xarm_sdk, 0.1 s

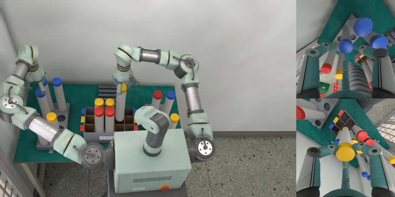R 430 81 1167, 0 0 -100, -16 99 0, 41, tips 0 -29 146, 25 14 146, -25 15 146. L 512 494 1081, 0 0 -100, 90 -43 0, 57, tips 0 36 146, 32 -18 146, -31 -18 147. Base. Camera -426 190 2264, 57 -17 -80, -12 -99 12
right.set_servo_cartesian([430.0, 81.0, 1167.0, 179.8, -0.1, -170.5])
right.set_gripper_position(246)
right.move_thumb(0.0, -28.5, 145.6)
right.move_index(24.7, 13.6, 146.0)
right.move_middle(-24.9, 14.6, 145.7)
left.set_servo_cartesian([511.8, 494.5, 1080.9, -179.9, -0.2, 64.6])
left.set_gripper_position(339)
left.move_thumb(0.0, 36.3, 146.4)
left.move_index(31.7, -18.1, 146.5)
left.move_middle(-31.4, -18.1, 146.7)
base.move(0.0, 0.0, 0.0)

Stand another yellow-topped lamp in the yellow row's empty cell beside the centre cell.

right.set_servo_cartesian([429.9, 81.1, 1164.6, 179.9, -0.1, -170.5])
right.set_gripper_position(158)
right.move_thumb(0.0, -8.9, 137.3)
right.move_index(-1.6, -0.5, 132.5)
right.move_middle(0.7, 1.2, 131.9)
left.set_servo_cartesian([512.0, 494.1, 1076.5, -179.9, -0.2, 64.6])
left.set_gripper_position(340)
left.move_thumb(0.0, 36.2, 146.4)
left.move_index(31.9, -18.2, 146.5)
left.move_middle(-31.7, -17.9, 146.6)
base.move(0.0, 0.1, 0.0)
